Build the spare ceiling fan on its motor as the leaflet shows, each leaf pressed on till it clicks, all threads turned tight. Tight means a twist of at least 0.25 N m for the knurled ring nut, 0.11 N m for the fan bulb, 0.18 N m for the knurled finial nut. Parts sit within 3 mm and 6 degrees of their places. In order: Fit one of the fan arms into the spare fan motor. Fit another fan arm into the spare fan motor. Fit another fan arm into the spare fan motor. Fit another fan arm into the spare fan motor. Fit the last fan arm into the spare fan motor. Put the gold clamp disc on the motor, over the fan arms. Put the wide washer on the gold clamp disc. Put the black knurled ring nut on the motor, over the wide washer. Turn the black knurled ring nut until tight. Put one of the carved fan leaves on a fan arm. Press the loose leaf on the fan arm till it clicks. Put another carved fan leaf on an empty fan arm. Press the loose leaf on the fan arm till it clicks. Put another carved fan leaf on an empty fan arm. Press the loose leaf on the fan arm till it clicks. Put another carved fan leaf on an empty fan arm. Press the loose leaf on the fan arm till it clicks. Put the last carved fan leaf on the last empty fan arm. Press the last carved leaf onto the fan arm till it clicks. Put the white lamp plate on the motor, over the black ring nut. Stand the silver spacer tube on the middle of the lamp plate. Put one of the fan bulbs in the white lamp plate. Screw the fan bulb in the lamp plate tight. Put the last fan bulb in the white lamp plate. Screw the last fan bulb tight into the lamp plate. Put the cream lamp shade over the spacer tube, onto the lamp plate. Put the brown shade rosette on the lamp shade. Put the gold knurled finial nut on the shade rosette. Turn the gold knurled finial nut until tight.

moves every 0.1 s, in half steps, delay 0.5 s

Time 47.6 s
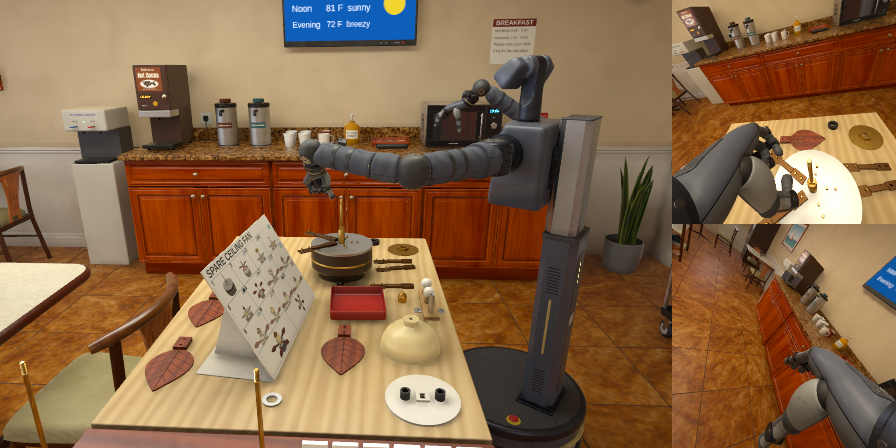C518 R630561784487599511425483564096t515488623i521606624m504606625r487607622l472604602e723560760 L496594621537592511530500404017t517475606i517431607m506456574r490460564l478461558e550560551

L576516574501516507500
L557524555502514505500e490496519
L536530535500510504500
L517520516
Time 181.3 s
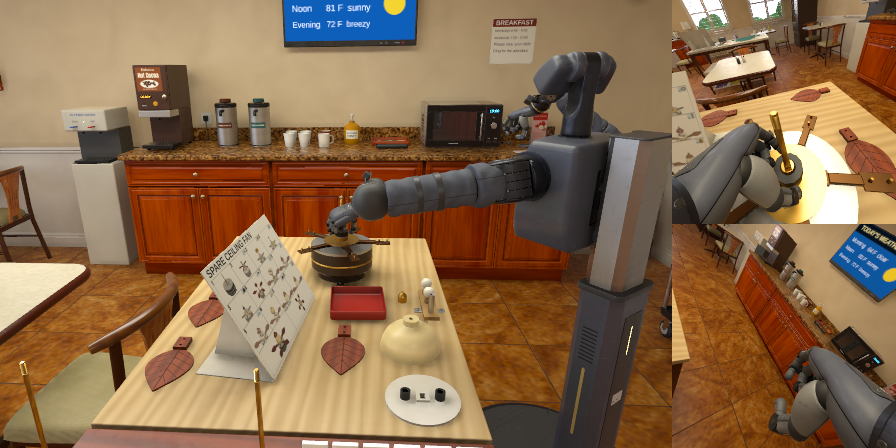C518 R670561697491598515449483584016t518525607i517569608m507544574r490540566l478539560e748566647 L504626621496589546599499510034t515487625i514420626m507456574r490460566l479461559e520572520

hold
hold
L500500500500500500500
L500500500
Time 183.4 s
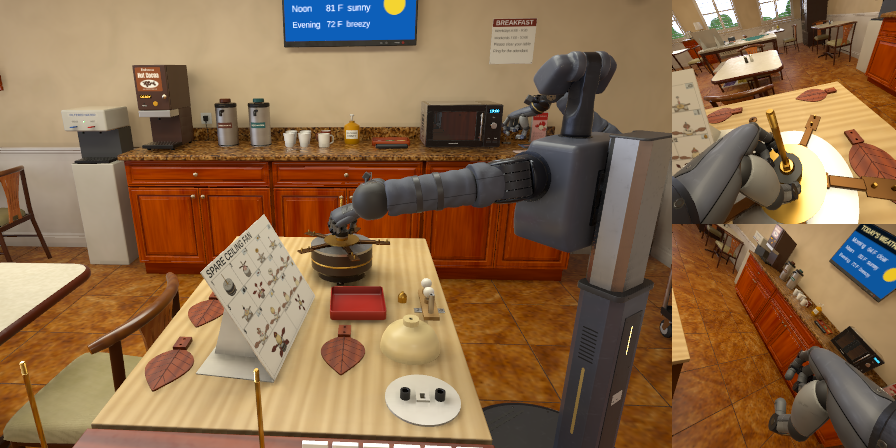C518 R671561697491598515449483584016t518525607i517569608m507544574r490540566l478539560e748566647 L504627621502589545600500497025t517481625i515428625m507456569r490460562l479460556e519571519

L494502503500550500500i502521495m500499498r500499499l500499499
L494500503500552500500
L493500505500554500500
L494500506500556500500r500499499l500499499e501538541
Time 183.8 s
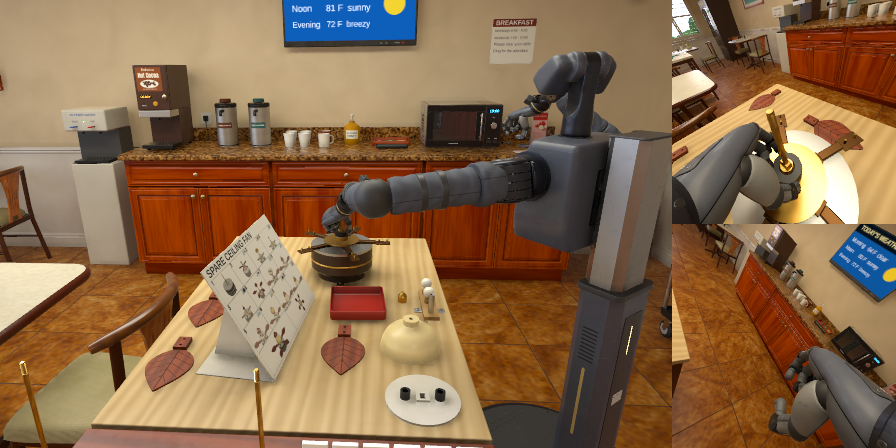C518 R671561697491598515449483584016t518525607i517569608m507544574r490540566l478539560e748566647 L504626621526589537583499444024t516481624i515427625m507456566r490460559l479460553e520567511

L495500504501558498500e503546554
L495502504499566497500
L496502507498574499500
L499500506500570500500
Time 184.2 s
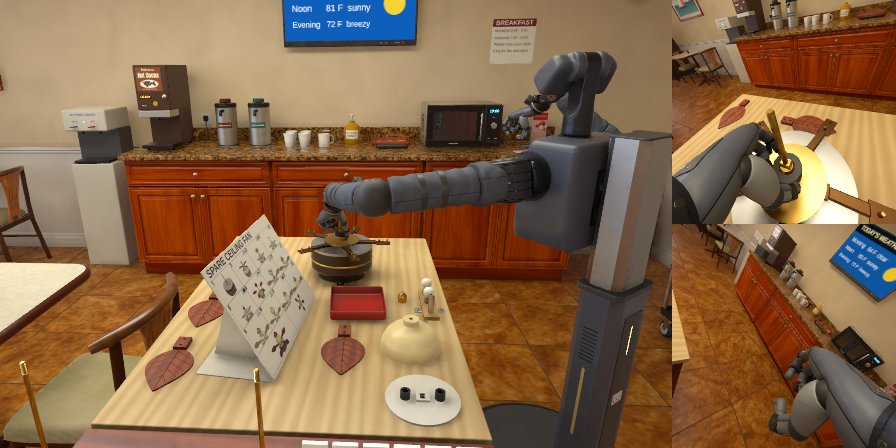C518 R671561697491598515449483584016t518525607i517569608m507544574r490540566l478539560e748566647 L503626622537589525556500417025t516481624i515428625m507455563r490459557l478459552e520568514

L498500504501548498500t496478495i503519495r499499500
L499500502499526497500
L499500502498518499500
L498500499500494500500t494478495
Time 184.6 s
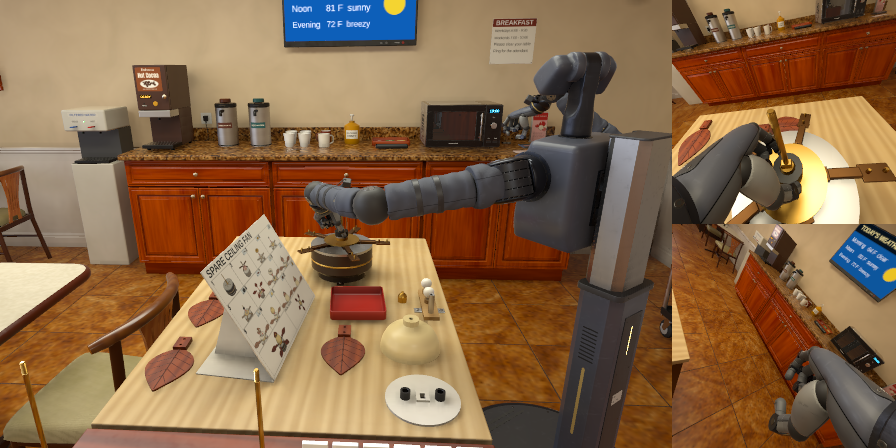C518 R671561697491598515449482584016t518525607i517569608m507544574r490540566l478539560e748566647 L503627622545589506515500401025t518482624i515428625m507455563r490458556l478458551e520576526

hold
hold
hold
hold
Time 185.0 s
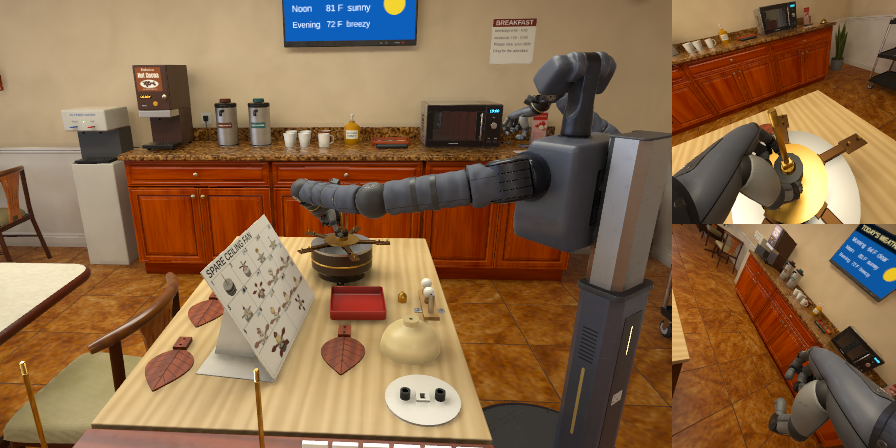C518 R671561697491598515449483584016t518525607i517569608m507544574r490540566l478539560e748566647 L503627622545589491479501402025t519482624i515429625m507455563r490457556l478458551e523578543

L499502502500500500500
hold
hold
Lt494479495i503520495
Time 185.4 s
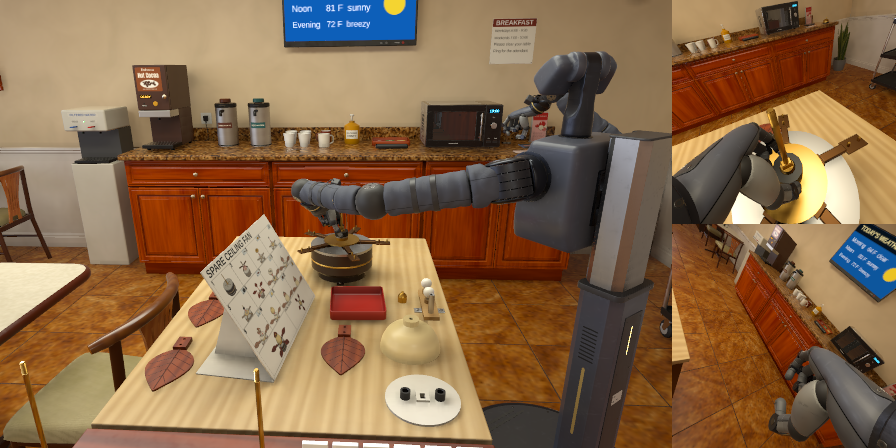C518 R671561697491598515449482584016t518525607i517569608m507544574r490540566l478539560e748566647 L503627622545589492482501402025t517481625i515428625m507455563r489457556l478458551e522578541

Lt496487498i502512498
Lt499498500i500502500
Lt500501500i500499500
Lt500502500i500498500
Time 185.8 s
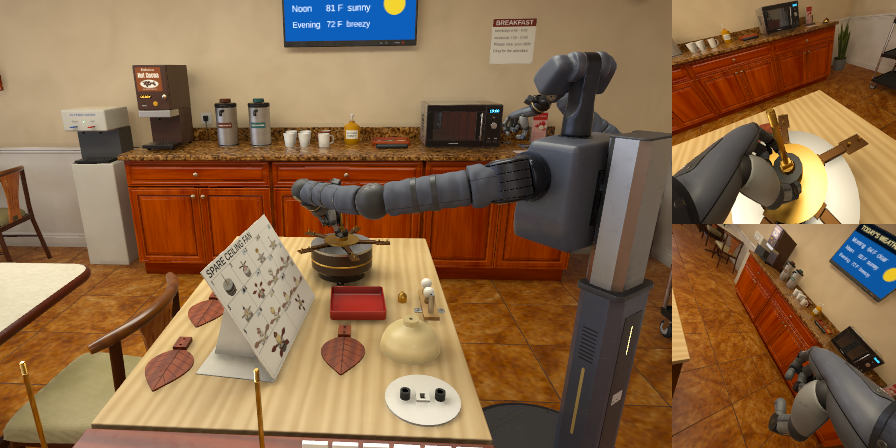C518 R671561697491598515449483584016t518525607i517569608m507544574r490540566l478539560e748566647 L503627622544589493482501402025t517482625i515428625m507455563r489457556l478458551e522578541

L500500500t499503500i500497500
Lt499505500i500494500m500500502r500501501l500501501
Lt498503500m500501506r500500503l501502505
Lm500502507r500501504l500501503
Lm500501507r501503504l501502505
Lt499499500m500500505r501502504l500500503
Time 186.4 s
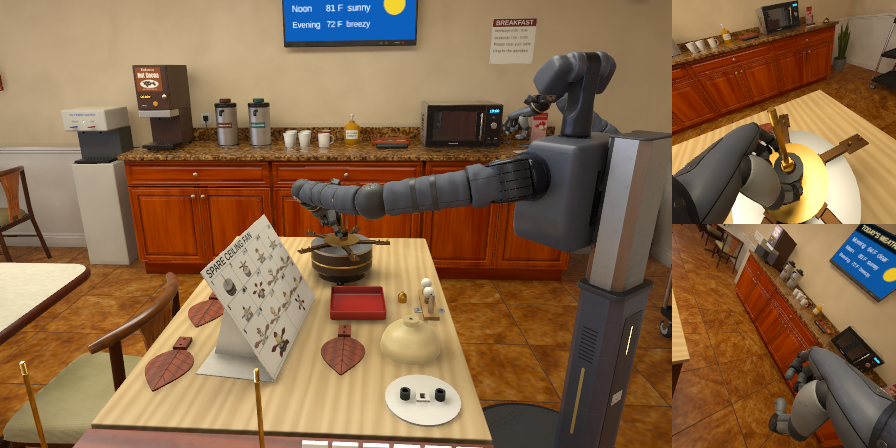C518 R670561697491598515449483584016t518525607i517569608m507544574r490540566l478539560e748566647 L503627622544589492482501402029t518484625i515426625m507455563r489457556l478458551e522578541

Lr500501504
Lm500500502r500500502l500500502
Lr500500502
Lr500500502
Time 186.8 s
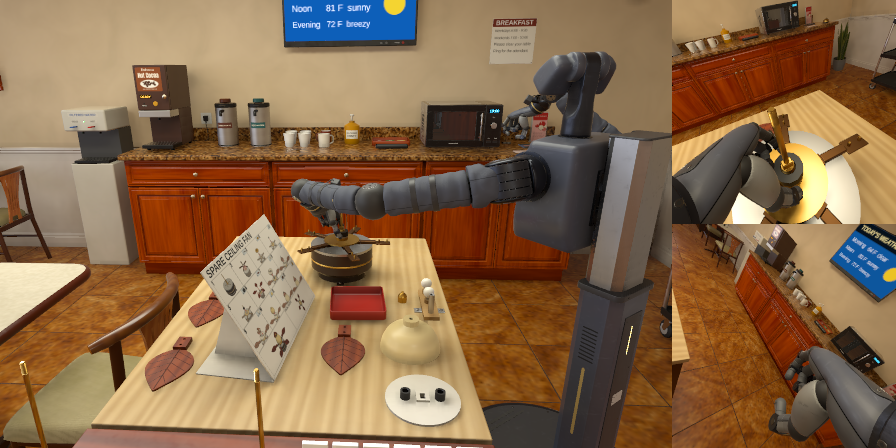C518 R670561697491598515449483584016t518525607i517569608m507544574r490540566l478539560e748566647 L503627622544589492482501402034t516488625i515420625m507457569r490458560l478459554e522578541

hold
Ll501500501
hold
L501500498l501501501
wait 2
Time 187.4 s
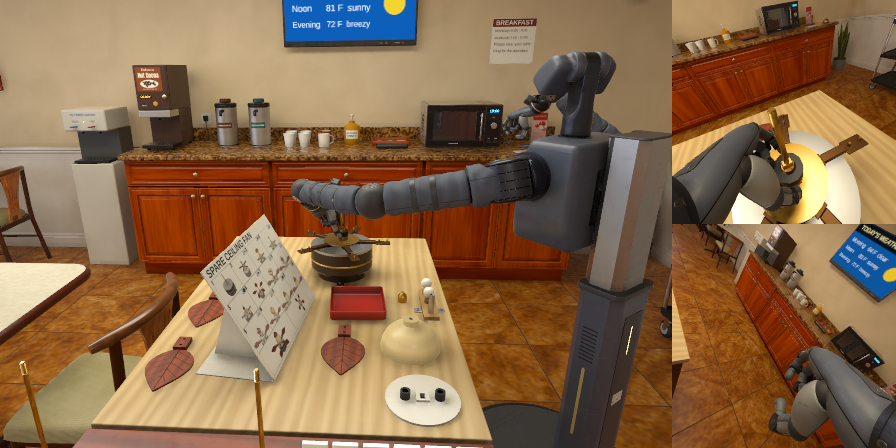C518 R670561697491598515449483584016t518525607i517569608m507544574r490540566l478539560e748566647 L503627622545589492482501402034t515487625i515420625m507457574r490460565l478460559e522578541

hold
L497496496498476499500
L497494494498454499500
L497496489500444500500
L499498493500446500500
L502500496500466500500
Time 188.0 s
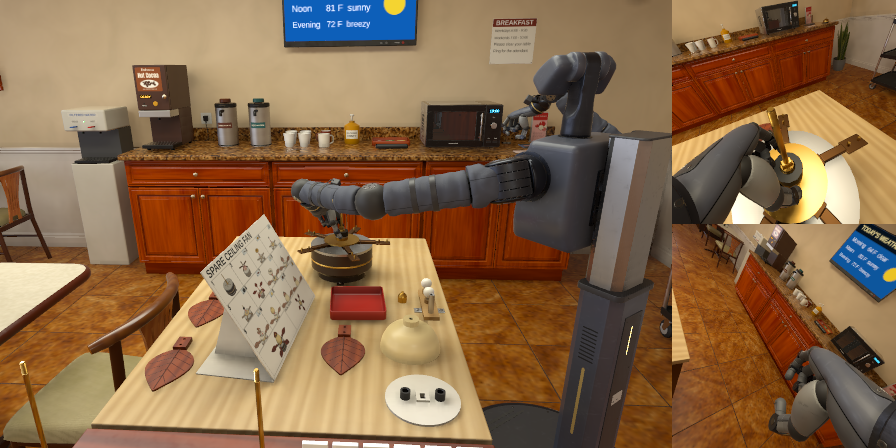C518 R670561697491598515449483584016t518525607i517569608m507544574r490540566l478539560e748566647 L503627622545589492482501402034t515487625i515420625m507457574r490460566l479461560e522578541

hold
hold
hold
Lt500496500i500504500
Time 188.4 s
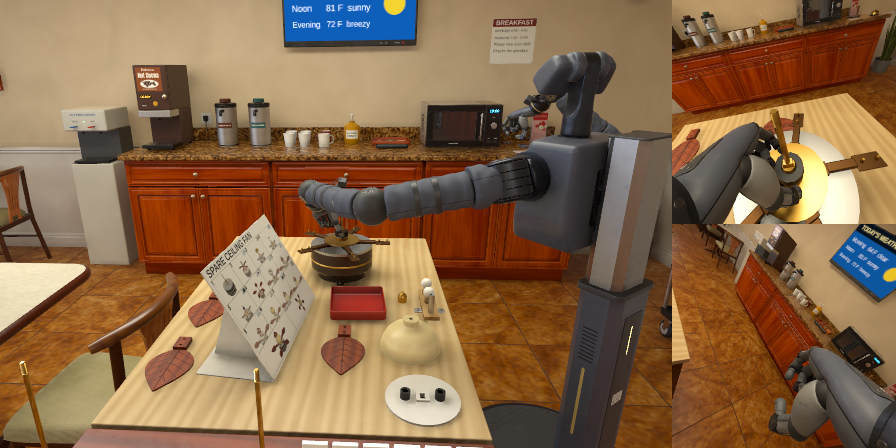C518 R670561697491598515449483584016t518525607i517569608m507544574r490540566l478539560e748566647 L503626622545589506514500401034t515487625i515420625m507457574r490460566l479461560e520577528

Lt500495500i500505500
Lt500495500i500505500
Lt500495500i500505500
Lt500499500i500501500
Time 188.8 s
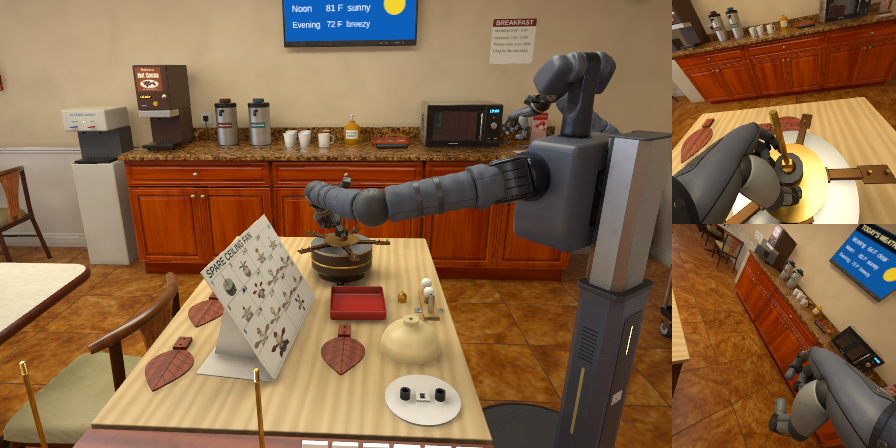C518 R670561697491598515449483584016t518525607i517569608m507544574r490540566l478539560e748566647 L503626622544589510524500403034t515487625i515420625m507457574r490460566l479461560e520576522

Lt500491498i501508498m500500499r500499499l500500499
Lt501483496i502516496m500500497r500500497l500500497
Lt501478495i502521495
L500498500500502500500m500500497r500500497l501500497
L499498502500510500500t501478495i503521495m500500497r500500497l501499497
